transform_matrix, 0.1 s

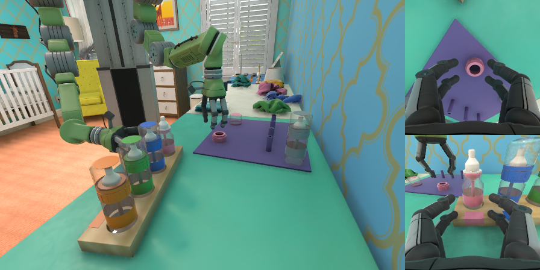R 467 198 58, 21 97 -14, 98 -22 -1, 61, tips 19 -39 147, 18 38 146, -18 38 147, -18 -39 147. L 386 421 88, 0 -1 -100, -97 -25 0, 52, tips 19 34 147, 18 -34 147, -18 -34 146, -18 34 146. Base. Camera 1030 344 322, -91 5 -40, 7 100 -5
right matrix: 0.035 0.976 0.213 0.467 0.133 -0.216 0.967 0.198 0.990 -0.005 -0.137 0.058; gripper: 0.061; thumb: 0.019 -0.039 0.147; index: 0.018 0.038 0.146; middle: -0.018 0.038 0.147; ring: -0.018 -0.039 0.147
left matrix: 0.249 -0.968 0.003 0.386 -0.968 -0.249 -0.006 0.421 0.006 -0.001 -1.000 0.088; gripper: 0.052; thumb: 0.019 0.034 0.147; index: 0.018 -0.034 0.147; middle: -0.018 -0.034 0.146; ring: -0.018 0.034 0.146
base: 0.000 0.000 0.000

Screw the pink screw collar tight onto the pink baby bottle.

right matrix: 0.036 0.976 0.214 0.467 0.136 -0.216 0.967 0.198 0.990 -0.005 -0.140 0.058; index: 0.018 0.039 0.146; ring: -0.018 -0.040 0.147
left matrix: 0.326 -0.945 -0.001 0.375 -0.945 -0.326 0.006 0.440 -0.006 -0.001 -1.000 0.064; gripper: 0.053; ring: -0.018 0.035 0.146
